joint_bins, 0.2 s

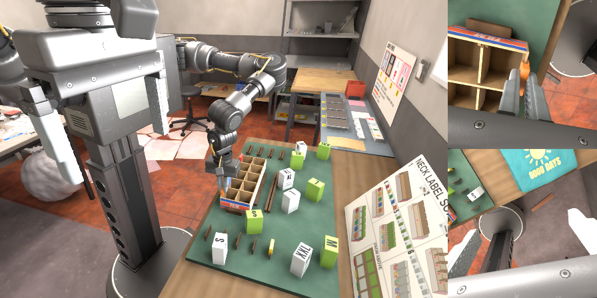R joints 148 27 -140 82 -85 50 125, 520 -362 513, 0 0 -100, 0 -100 0, 110. L joints 88 6 -114 115 -69 -11 119, 384 65 82, 0 0 -100, -98 -21 0, 8. Torso joints 795. Base. Camera 746 -505 648, -46 73 -51, 85 52 -1

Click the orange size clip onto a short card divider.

128 128 128 127 128 128 128 255 124 128 126 124 130 125 124 0 128 128 128 128
